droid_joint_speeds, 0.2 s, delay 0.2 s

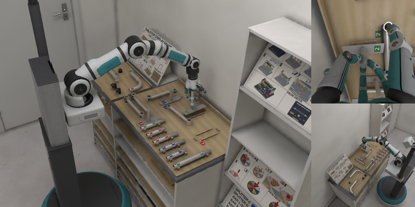R joints -1 61 62 -9 55 -120, 765 -22 129, 5 -13 -99, -59 80 -14, 15, tips 0 -13 145, 90 -29 145, 10 13 146, -10 14 146, -100 -32 140. Torso joints 719. Base. Camera -228 -1590 1488, 34 72 -60, 91 -42 1

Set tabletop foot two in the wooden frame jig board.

[0.00, 0.01, -0.01, 0.00, 0.00, 0.00, 0.99, 0.000, 0.000, 0.000, 0.000, 0.000, 0.000, 0.000, 0.000, 0.000, 0.000, 0.000, 0.000, 0.000, 0.000, 0.000, 0.000, 0.000, 0.000, 0.00]
